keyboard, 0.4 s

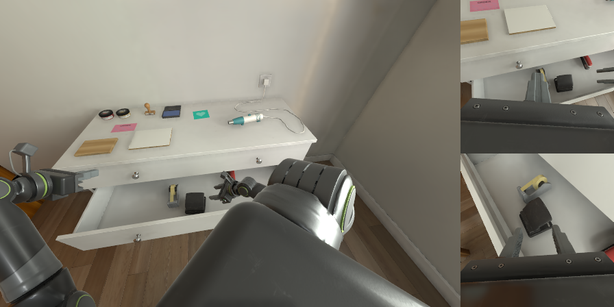R -79 680 401, -72 65 25, 34 1 94, 50. L -439 394 302, 13 64 76, 99 0 -17, 0. Camera 884, 0 71 70, 100 0 0

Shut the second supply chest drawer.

R> d65 r1 s24 e16 x50
